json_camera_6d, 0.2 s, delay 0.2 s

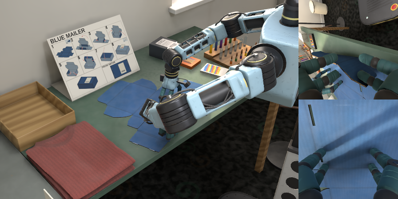R 96 3 1710, -1 81 58, -49 50 -71, 87, tips 19 -52 131, 19 51 131, -19 52 131, -19 -52 131. L 117 104 1495, 50 29 81, -51 86 0, 34, tips 19 25 110, 19 -25 110, -19 -24 109, -19 25 110. Base. Camera 1807, 0 -82 -58
{"right": {"position": [0.096, 0.003, 1.710], "rotation": [0.870, 0.292, -0.399, -0.494, 0.502, -0.710], "gripper": 0.087, "thumb": [0.019, -0.052, 0.131], "index": [0.019, 0.051, 0.131], "middle": [-0.019, 0.052, 0.131], "ring": [-0.019, -0.052, 0.131]}, "left": {"position": [0.117, 0.104, 1.495], "rotation": [0.702, 0.412, -0.581, -0.506, 0.862, 0.000], "gripper": 0.034, "thumb": [0.019, 0.025, 0.110], "index": [0.019, -0.025, 0.110], "middle": [-0.019, -0.024, 0.109], "ring": [-0.019, 0.025, 0.110]}, "base": [0.000, 0.000, 0.000]}

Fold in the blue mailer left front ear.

{"right": {"position": [0.098, 0.014, 1.718], "rotation": [0.869, 0.291, -0.399, -0.494, 0.502, -0.710], "gripper": 0.086, "thumb": [0.018, -0.047, 0.132], "index": [0.019, 0.055, 0.132], "middle": [-0.019, 0.051, 0.130], "ring": [-0.019, -0.051, 0.132]}, "left": {"position": [0.121, 0.079, 1.527], "rotation": [0.247, 0.561, -0.790, -0.686, 0.677, 0.266], "gripper": 0.034, "thumb": [0.019, 0.025, 0.110], "index": [0.019, -0.025, 0.110], "middle": [-0.019, -0.025, 0.110], "ring": [-0.019, 0.025, 0.110]}, "base": [0.000, 0.000, 0.000]}
